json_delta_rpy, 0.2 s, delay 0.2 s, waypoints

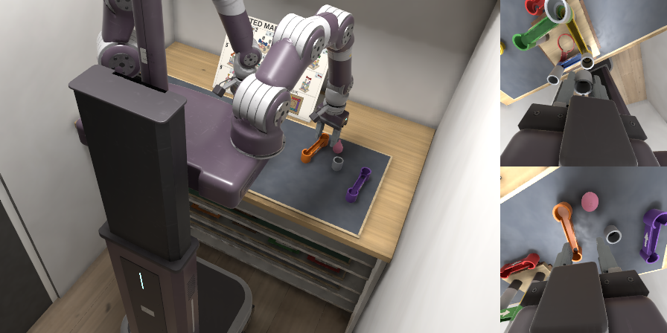R 474 -265 98, -1 0 -100, -21 -98 0, 48. L 273 -49 237, 0 1 -100, -62 -78 -1, 33. Base. Camera -679 -491 1111, 64 27 -72, 45 -89 6

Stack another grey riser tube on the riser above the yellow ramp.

{"right": {"position": {"x": 0.8, "y": 0.3, "z": 0.3}, "rotation": {"roll": 0.0, "pitch": 0.0, "yaw": 0.8}}, "left": {"position": {"x": -0.6, "y": -11.7, "z": 0.4}, "rotation": {"roll": -0.5, "pitch": 0.1, "yaw": 0.0}, "grip": 0.24}, "base": {"forward": 0.2, "left": -0.1, "turn_left": 0.0}}
